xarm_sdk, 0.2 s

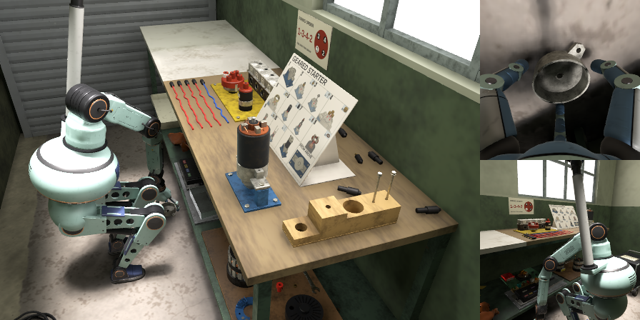R 262 294 42, 16 7 -98, 89 43 17, 106, tips 0 -62 147, 53 30 147, -53 30 147. Base. Camera 81 -1484 1509, 27 79 -55, 95 -32 0
arm.set_servo_cartesian([261.7, 294.2, 41.8, 170.0, 0.6, 115.5])
arm.set_gripper_position(634)
arm.move_thumb(0.0, -61.6, 147.0)
arm.move_index(52.7, 30.2, 146.6)
arm.move_middle(-52.6, 30.4, 146.9)
base.move(0.0, 0.0, 0.0)

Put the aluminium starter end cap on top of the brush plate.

arm.set_servo_cartesian([262.0, 294.4, 38.7, 169.9, 0.6, 115.5])
arm.set_gripper_position(637)
arm.move_thumb(0.0, -61.7, 146.9)
arm.move_index(53.0, 30.4, 146.5)
arm.move_middle(-52.8, 30.6, 146.8)
base.move(-0.1, 0.0, 0.0)
